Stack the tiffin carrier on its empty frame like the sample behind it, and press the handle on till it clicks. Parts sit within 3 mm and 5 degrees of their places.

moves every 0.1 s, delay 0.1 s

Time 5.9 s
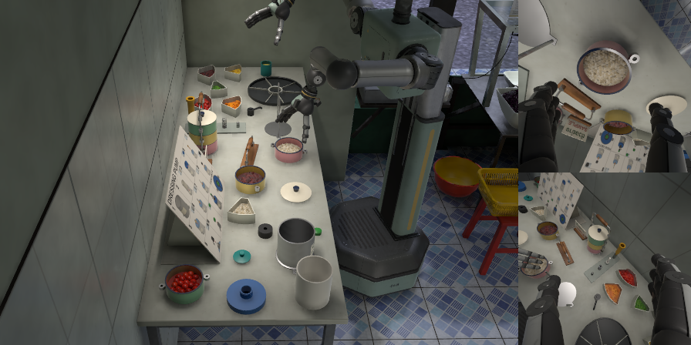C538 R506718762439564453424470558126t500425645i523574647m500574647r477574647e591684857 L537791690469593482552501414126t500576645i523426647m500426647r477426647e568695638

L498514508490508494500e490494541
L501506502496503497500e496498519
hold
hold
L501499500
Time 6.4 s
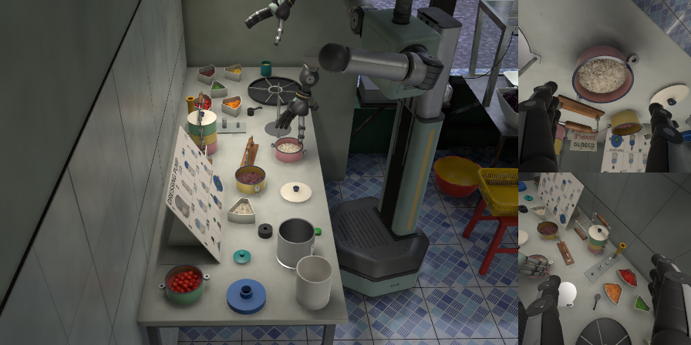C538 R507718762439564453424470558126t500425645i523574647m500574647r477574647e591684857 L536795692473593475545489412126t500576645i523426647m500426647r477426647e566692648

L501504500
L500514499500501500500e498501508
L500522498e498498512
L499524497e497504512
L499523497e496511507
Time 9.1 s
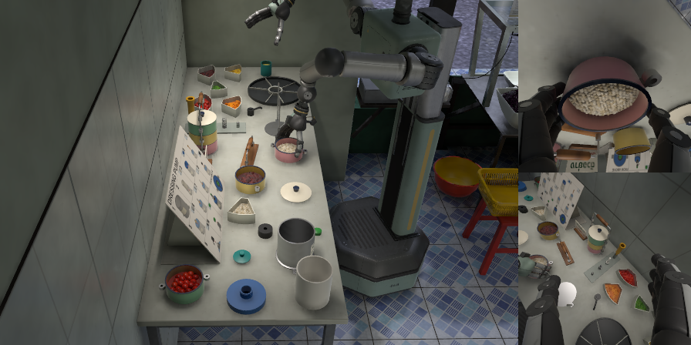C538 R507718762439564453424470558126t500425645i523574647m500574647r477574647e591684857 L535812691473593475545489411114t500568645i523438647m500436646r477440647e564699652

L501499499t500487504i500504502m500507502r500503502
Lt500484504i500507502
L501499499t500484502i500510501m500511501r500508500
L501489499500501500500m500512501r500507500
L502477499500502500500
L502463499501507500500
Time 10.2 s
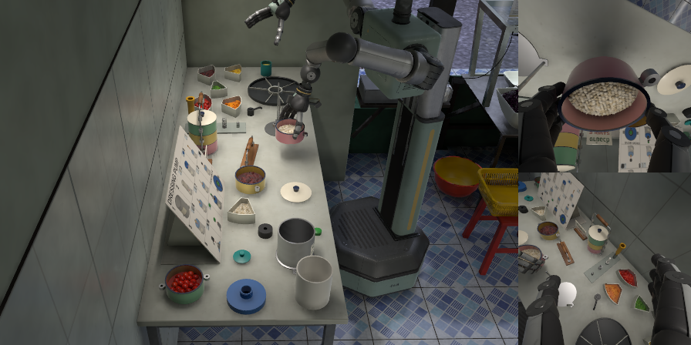C538 R507718762439564453424470558126t500425645i523574647m500574647r477574647e591684857 L535780690470594485517490402111t500565646i523438647m500436646r477441647e574676639

L500450505501518498500
L499454512501519499500
L497464523500521500500
L494474535500523500500e501489515
L493487543501522501500e494496523
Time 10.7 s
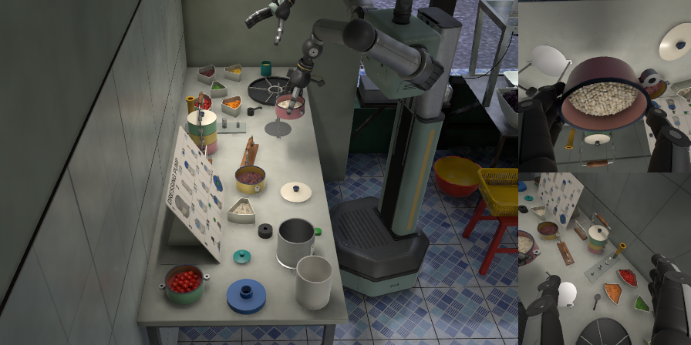C538 R507718762439564453424470558126t500425645i523574647m500574647r477574647e591685857 L534760698469595497483491402111t500565646i523438647m500436646r477441647e582665637

L492496547501521501500e489502528
L492501548501520502500e487505531
L492502548501519503500e487506532
L493502547501519503500e489506531
L494501544501518503500e491507530
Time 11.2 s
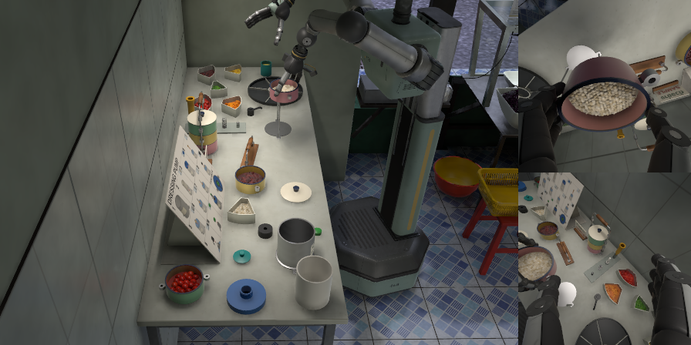C538 R507718762439564453424470558126t500425645i523574647m500574647r477574647e591684857 L528759725468594510447491416111t500565646i523438647m500436646r477441647e576667653

L495500535501514503500e493506524
L497500524501510502500e495505517
L499499512
L501499502
L501498499501500501500
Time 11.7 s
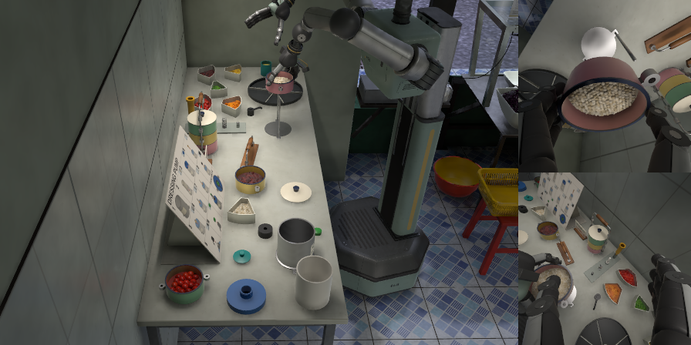C538 R507718762439564453424470558126t500425645i523574647m500574647r477574647e591684857 L525760739468593517432490428111t500565646i523438647m500436646r477441647e574668660

hold
hold
L502510499500500499500
L503520499499501499500
L502522499
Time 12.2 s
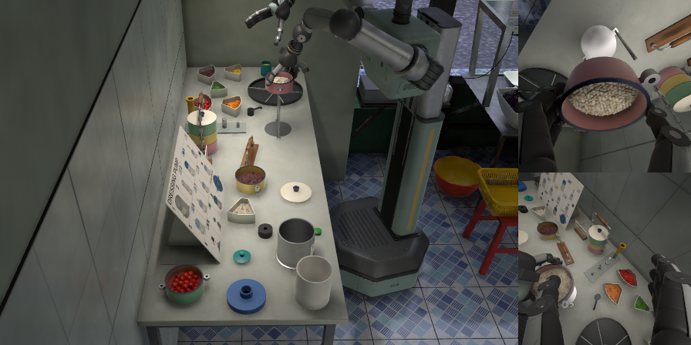C538 R507718762439564453424470558126t500425645i523574647m500574647r477574647e591684857 L526763739468593518431490428111t500565646i523438647m500436646r477441647e573671660

L502518499500500500500
L502516499
L502516499
L502523499m500513502e493513507
L501533499e491519509
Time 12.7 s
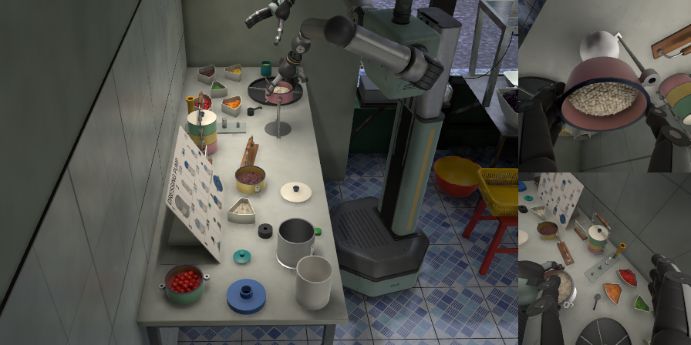C538 R507718762439564453424470558126t500425645i523574647m500574647r477574647e591684857 L526774739468593517431490428111t500565646i523438647m500436646r477441647e569677662

L501542499e489527510
L502548499e488532510
L502547499e489533510
L502545499e491532509
L502535499e492533505
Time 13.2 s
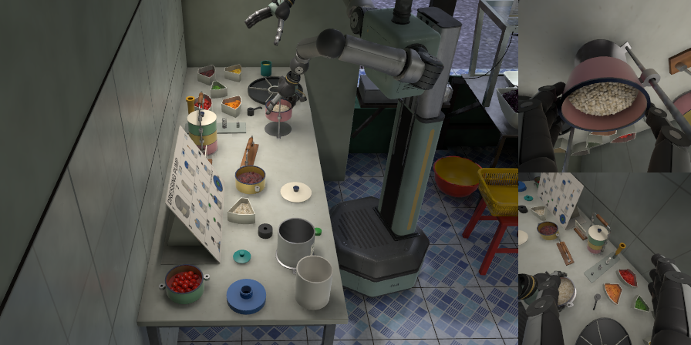C538 R507718762439564453424470558126t500425645i523574647m500574647r477574647e591684857 L525799739468593517431490428111t500565646i523438647m500436646r477441647e564693666

L502526499e494530499
L502517498e496523500
L502511499e498513503
L502504499
L502500499
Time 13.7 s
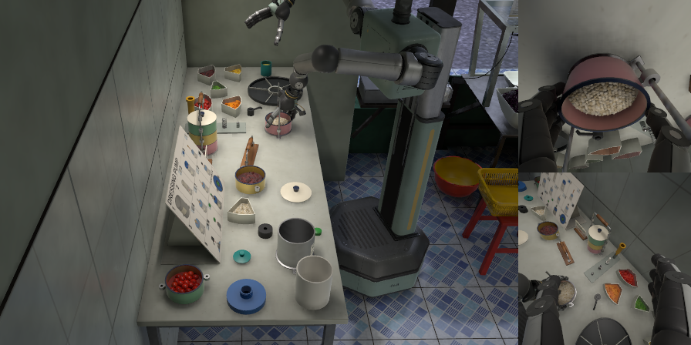C538 R507718762439564453424470558126t500425645i523574647m500574647r477574647e591684857 L526811739468593517431490428111t500565646i523439647m500436646r477441647e562702665

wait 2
L501499499t500489502i500506501m500510502r500505501
Lt500497501i500502501m500503501r500502501
L501497499t500501500i500499500m500499500r500499500
L501494499
L501484500t500501500m500499500r500499500
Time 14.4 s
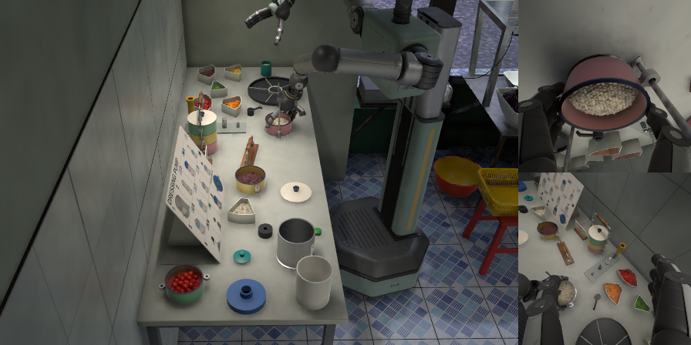C538 R507718762439564453424470558126t500425645i523574647m500574647r477574647e591684857 L526810739468593517431490428114t500567645i523437647m500435646r477440647e562701665

L502473500t500501500i500499500r500499500
L502461500t500503500i500497500m500497500r500497500
L501453499t500506500i500493500m500494500r500491500
L501449499t500508500i500490500m500492501r500488500e509468497
L501447500e510468498
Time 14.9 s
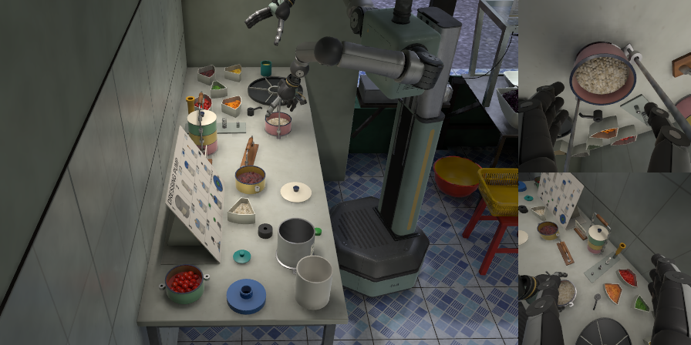C538 R507718762439564453424470558126t500425645i523574647m500574647r477574647e591684857 L526792739468593518431490428123t500571645i523432647m500430646r477433647e565688662

L501446500m500498500r500495499e511470498
L502448499e511472497
L500449494e512474495
L497453487500498500500e512477490
L494471472500496500500e510487480
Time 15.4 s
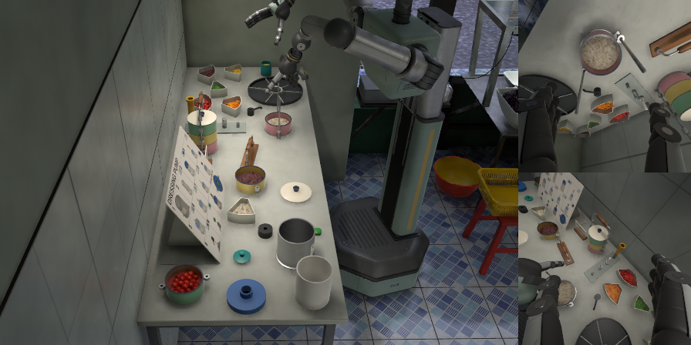C538 R507718762439564453424470558126t500425645i523574647m500574647r477574647e591684857 L525763738468593517431490428126t500576645i523426647m500426646r477426647e572672657

L490490457500495500500e507496471
L487500449500495500500
L487505449500494500500
L488508450500494500500
L489510452500495501500
